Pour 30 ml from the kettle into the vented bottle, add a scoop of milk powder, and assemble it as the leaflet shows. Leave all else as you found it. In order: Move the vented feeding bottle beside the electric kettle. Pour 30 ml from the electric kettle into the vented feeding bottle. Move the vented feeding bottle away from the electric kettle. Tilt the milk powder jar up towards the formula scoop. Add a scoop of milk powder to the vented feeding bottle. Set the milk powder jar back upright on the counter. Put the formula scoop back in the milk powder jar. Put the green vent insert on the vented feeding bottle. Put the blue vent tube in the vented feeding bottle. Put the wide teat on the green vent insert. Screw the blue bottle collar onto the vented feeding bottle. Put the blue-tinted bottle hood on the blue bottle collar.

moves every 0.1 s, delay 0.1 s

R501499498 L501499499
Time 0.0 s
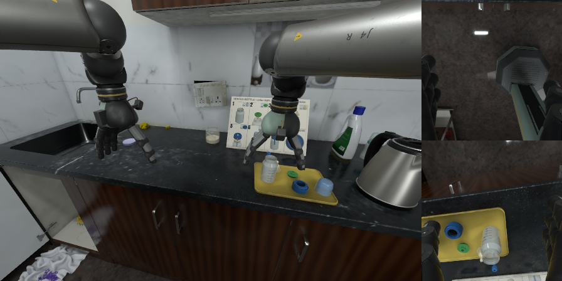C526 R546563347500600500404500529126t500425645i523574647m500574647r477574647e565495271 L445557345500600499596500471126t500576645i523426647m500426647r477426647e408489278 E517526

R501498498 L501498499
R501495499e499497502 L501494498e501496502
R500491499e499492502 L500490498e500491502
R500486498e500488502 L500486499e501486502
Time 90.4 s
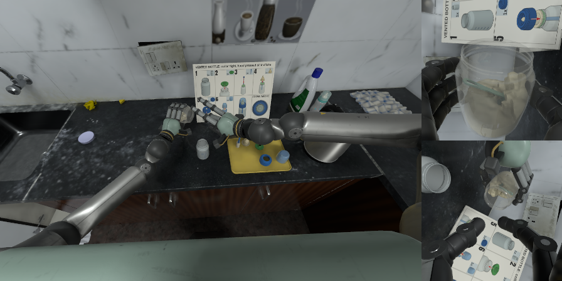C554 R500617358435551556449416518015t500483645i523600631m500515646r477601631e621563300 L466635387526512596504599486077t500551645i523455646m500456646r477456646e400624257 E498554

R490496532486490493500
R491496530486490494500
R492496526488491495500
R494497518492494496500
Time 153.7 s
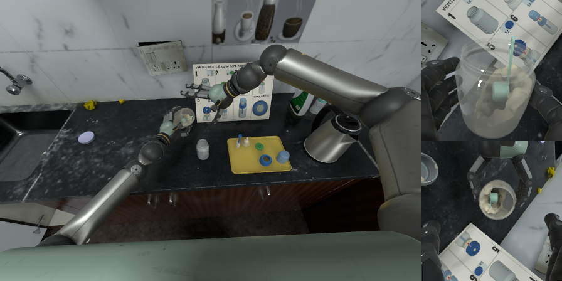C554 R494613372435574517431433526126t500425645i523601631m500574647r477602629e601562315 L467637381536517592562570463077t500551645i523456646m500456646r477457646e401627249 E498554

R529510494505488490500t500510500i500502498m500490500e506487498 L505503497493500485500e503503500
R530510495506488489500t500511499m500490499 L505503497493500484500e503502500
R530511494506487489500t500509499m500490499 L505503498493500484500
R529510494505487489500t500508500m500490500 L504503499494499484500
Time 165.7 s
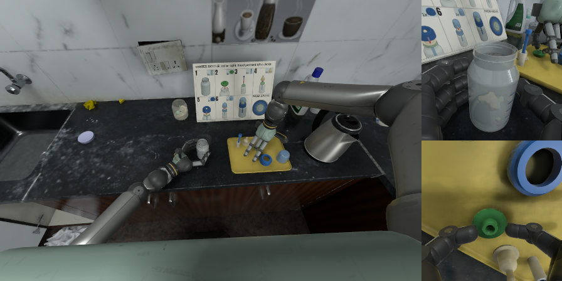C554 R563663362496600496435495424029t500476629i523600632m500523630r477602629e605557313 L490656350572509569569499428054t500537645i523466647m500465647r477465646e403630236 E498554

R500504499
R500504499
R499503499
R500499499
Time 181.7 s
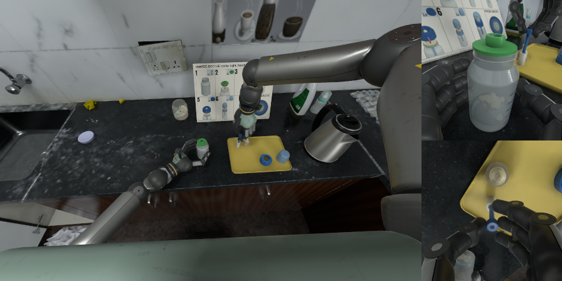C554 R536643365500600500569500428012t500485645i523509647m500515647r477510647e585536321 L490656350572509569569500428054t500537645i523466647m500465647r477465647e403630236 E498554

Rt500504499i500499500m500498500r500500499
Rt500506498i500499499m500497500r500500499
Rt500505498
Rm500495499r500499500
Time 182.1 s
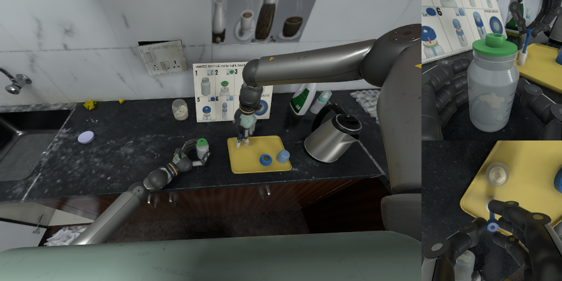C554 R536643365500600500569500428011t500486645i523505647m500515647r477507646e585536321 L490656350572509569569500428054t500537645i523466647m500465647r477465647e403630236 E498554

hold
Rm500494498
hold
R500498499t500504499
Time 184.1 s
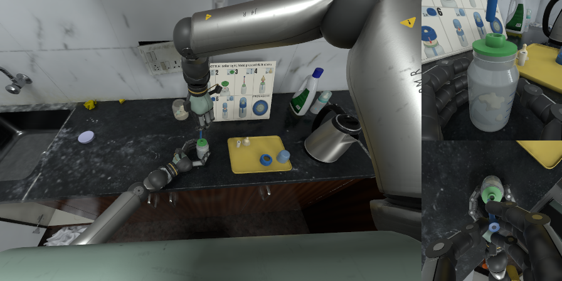C554 R492613353501600500569499428009t500488645i523502645m500515647r477504645e554518319 L490656351572509569569499428054t500537645i523466647m500465647r477465647e404630236 E498554

hold
R500500499t500507498i500499500m500490497
R500502500498500498500
R500503500496500495500
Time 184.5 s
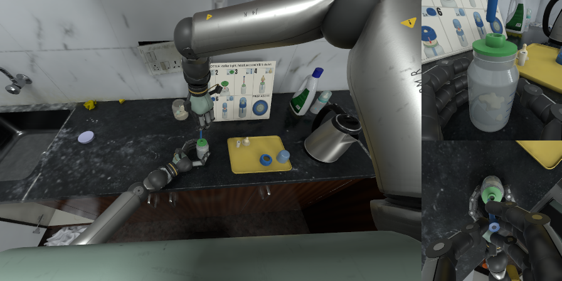C554 R492613353500600500569500428009t500488645i523502645m500515647r477503645e554518319 L490656351572509569569499428054t500537645i523466647m500465647r477465647e404630236 E498554

R499503500496500495500
R498503500497500496500t500507497i500499500m500488496r500499500
hold
hold
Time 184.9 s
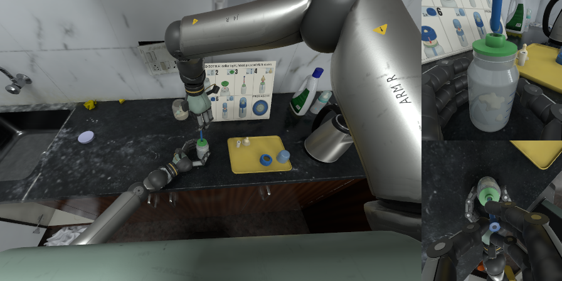C554 R491615353507600494569491428009t500489645i523501645m500516648r477503645e546519318 L490656350572509569569499428054t500537645i523466647m500465647r477465647e404630236 E498554

hold
hold
hold
R501501499
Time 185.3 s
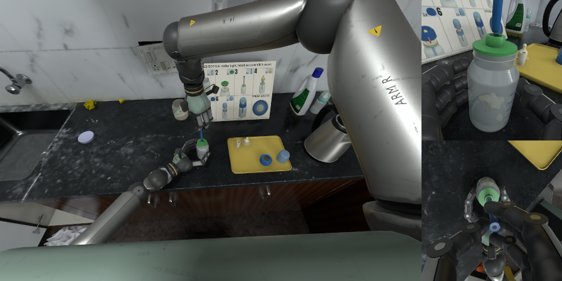C554 R491615353507600494569490428009t500489645i523501645m500515648r477502645e545520318 L490656351572509569569499428054t500537645i523466647m500465647r477465647e404630236 E498554

R501503499
R501504499
R501504499
R502504498
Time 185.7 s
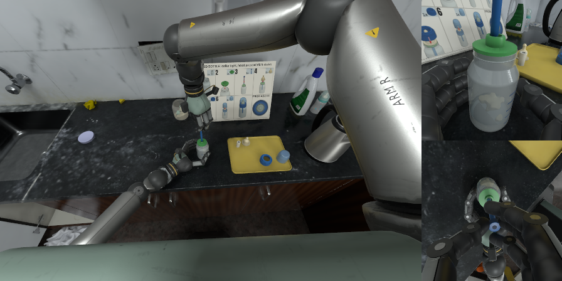C554 R491616353507600494569490428009t500489645i523500645m500515648r477502645e545521319 L490656350572509569569499428054t500537645i523466647m500465647r477465647e404630236 E498554

R502504498
R501504499
R501503499
hold
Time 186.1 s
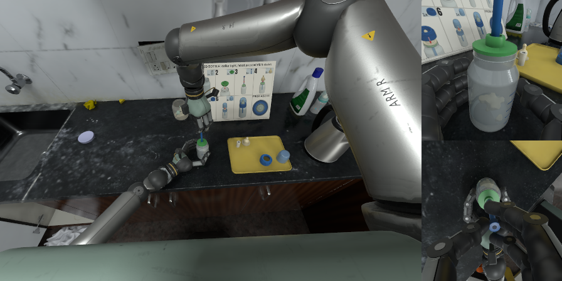C554 R491618353507600494569490428009t500489645i523500645m500515648r477502645e545522319 L490656350572509569569499428054t500537645i523466647m500465647r477465647e404630236 E498554

hold
hold
hold
R501504499
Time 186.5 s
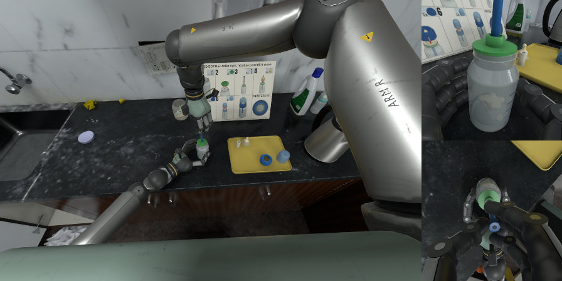C554 R491619353507600494569490428009t500489645i523500645m500515648r477502645e545522319 L490656350572509569569499428054t500537645i523466647m500465647r477465647e404630236 E498554

R501511499
R501517499
R501520499
R501521499t500506498m500487495
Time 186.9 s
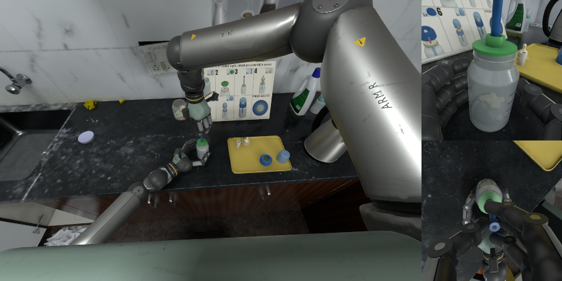C554 R491623353507600494569490428009t500489645i523500645m500515648r477502645e545525320 L490656351572509569569499428054t500537645i523466647m500465647r477465647e404630236 E498554

R501521498
R501517498
R501513499
R501506499
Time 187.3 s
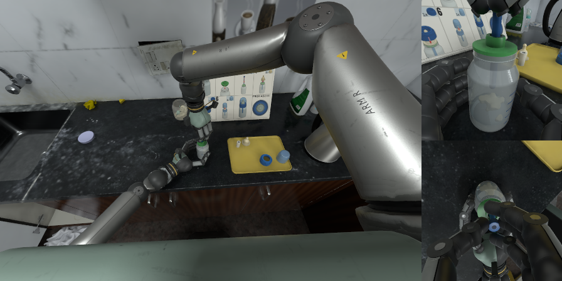C554 R491632353507600493569490428009t500488645i523500645m500515647r477502645e544530322 L490656350572509569569499428054t500537645i523466647m500465647r477465647e404630236 E498554

hold
hold
hold
R501501499
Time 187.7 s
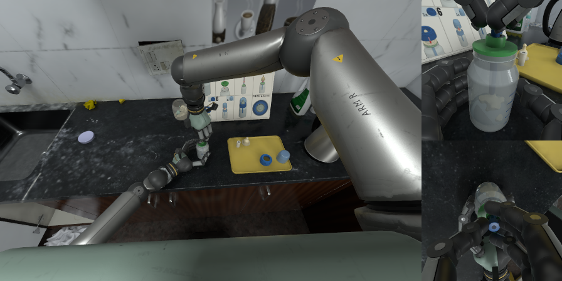C554 R491634353507600494569490428009t500488645i523500645m500515647r477502645e544531322 L490656350572509569569499428054t500537645i523466647m500465647r477465647e404630236 E498554

R501503499
R501503499
R501503499
R501504499
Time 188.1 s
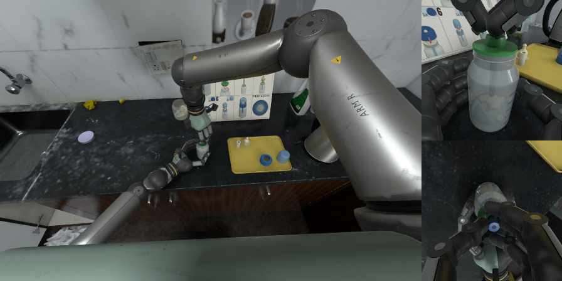C554 R491635353507600494569490428009t500488645i523500645m500515647r477502645e544532322 L490656350572509569569499428054t500537645i523466647m500465647r477465647e404630236 E498554

R501504499
R501503499
R501499499
Rm500489496
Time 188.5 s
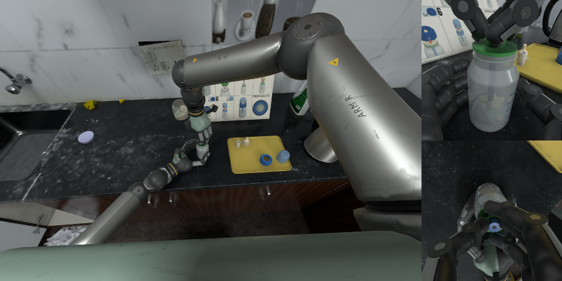C554 R491637353507600494569490428009t500488645i523500645m500515647r477502645e544533322 L490656351572509569569499428054t500537645i523466647m500465647r477465647e404630236 E498554

Rm500488496
hold
hold
hold
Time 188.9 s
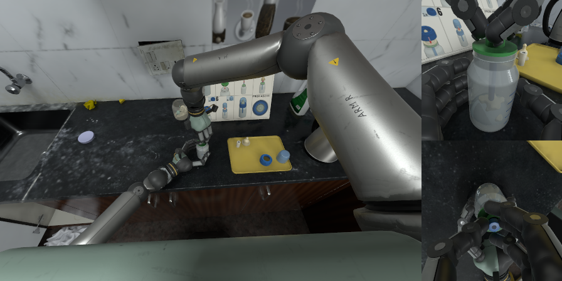C554 R491637353507600494569490428009t500488645i523500645m500515648r477502645e544533322 L490656351572509569569499428054t500537645i523466647m500465647r477465647e404630236 E498554

Rt500505499m500491497
Rt500502499m500497499
Rt500499500m500501500
Ri500501500r500501500
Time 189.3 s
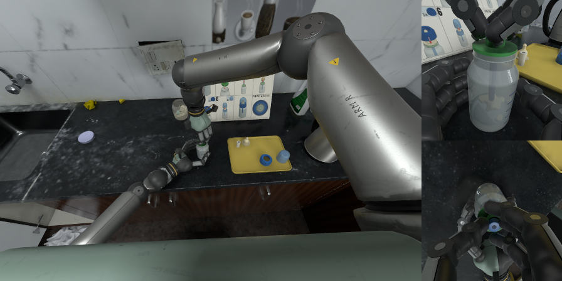C554 R491637353507600494569490428010t500488646i523500645m500515648r477502645e544533322 L490656351572509569569499428054t500537645i523466647m500465647r477465647e404630236 E498554

Rt500499500i500502500r500502500
Rt500499500m500501500
Rt500496499i500504500m500503499r500504500
Rt500492499i500510501m500506499r500510501
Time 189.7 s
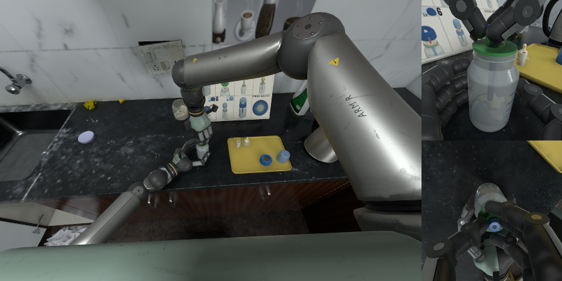C554 R491637353507600494569490428013t500487646i523502645m500517648r477504645e544533322 L490656350572509569569499428054t500537645i523466647m500465647r477465647e404630236 E498554

Rt500491499i500516501m500508499r500514501
Rt500491500i500517501m500508499r500515501
Rm500504500r500511501
Rt500497500i500507501m500501500
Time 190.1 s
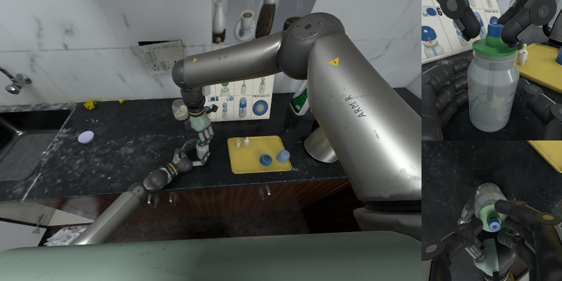C554 R491637353507600494569490428028t500479645i523515646m500524647r477516646e544533322 L490656350572509569569499428054t500537645i523466647m500465647r477465647e404630236 E498554

Rm500498500
Rm500497500
Ri500501500m500497500
hold
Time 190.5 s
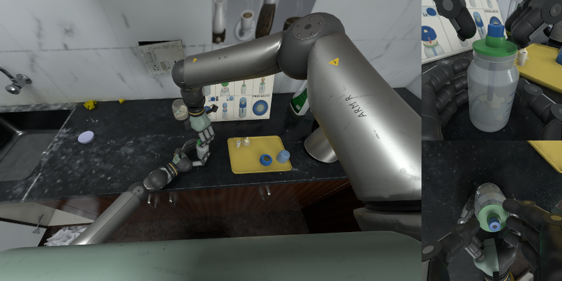C554 R491637353507600494569490428031t500476645i523522647m500525647r477522647e544533322 L490656350572509569569499428054t500537645i523466647m500465647r477465647e404630236 E498554

hold
R505489500
R512478502t500499500i500501500m500501500r500502500
R526473506501500501500
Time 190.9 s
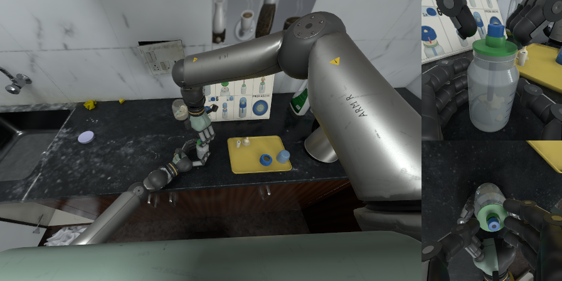C554 R492635353507600494569490428029t500476645i523522647m500523647r477522647e545532322 L490656350572509569569499428054t500537645i523466647m500465647r477465647e404630235 E498554

R540474509501500502500t500498500i500502500r500502500
R548477512501499502500t500498500i500502500m500502500r500502500
R550483513501497502500
R550493514501494502500t500498500i500502500m500502500r500502500
